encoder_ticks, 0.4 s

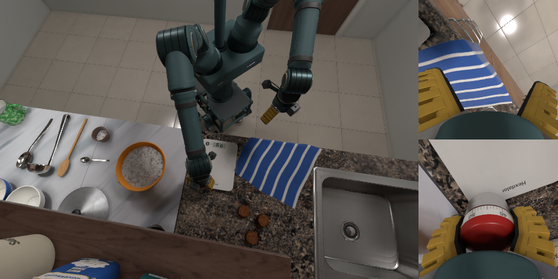R joints 17 34 -16 85 -16 45 38, 555 -499 78, 8 -11 -99, 85 52 1, 58. L joints -37 44 -4 84 -15 64 43, 526 -106 176, 0 0 -100, 0 100 0, 87. Torso joints 76. Camera 667 -504 840, -29 17 -94, 58 81 -3
2244,2436,1861,3015,1865,2565,2476,58,1622,2554,2001,3008,1875,2772,2532,87,76

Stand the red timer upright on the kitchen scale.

2122,2402,1797,3134,1833,2531,2753,41,1622,2553,2002,3009,1875,2771,2532,87,75
